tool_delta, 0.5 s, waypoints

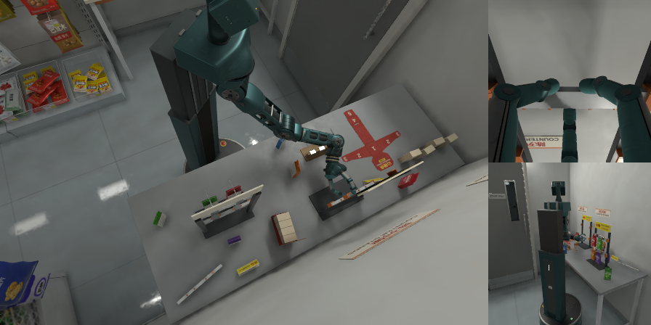R 546 1085 269, 45 -2 -89, 77 -49 40, 35, tips 0 -24 151, 20 11 150, -26 15 152. Base. Camera 1226, 6 94 35, 100 -7 0

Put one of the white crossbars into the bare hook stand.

R500500500500500500523t500488502i513507502m494503500 B500500500
